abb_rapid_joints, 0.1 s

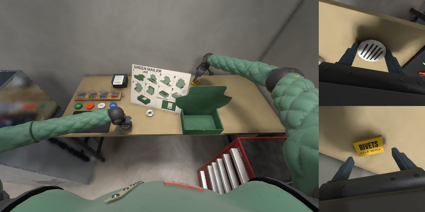R joints 72 36 -93 56 91 -59 -28, 998 -369 64, 15 15 -98, -73 68 -1, 94. L joints 43 55 -81 121 38 -74 70, 577 219 20, 24 -1 -97, 3 100 0, 67. Torso joints 890. Base. Head -2 52. Camera 141 -3 791, 61 -2 -79, -4 -100 0
T_ROB_R: MoveAbsJ [72.0,36.4,-93.1,56.1,91.0,-59.1,-28.5], vmax, fine, tool0;
T_ROB_R: g_MoveTo 94.1;
T_ROB_L: MoveAbsJ [43.3,54.5,-80.8,121.4,38.0,-73.7,69.9], vmax, fine, tool0;
T_ROB_L: g_MoveTo 66.7;
Set_torso [889.6];
Set_base [0.0,0.0,0.0];
Set_head [-2.0,52.0];

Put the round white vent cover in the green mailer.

T_ROB_L: MoveAbsJ [43.9,55.0,-80.3,122.6,38.9,-74.8,69.9], vmax, fine, tool0;
T_ROB_L: g_MoveTo 63.9;
Set_base [0.0,0.1,0.0];
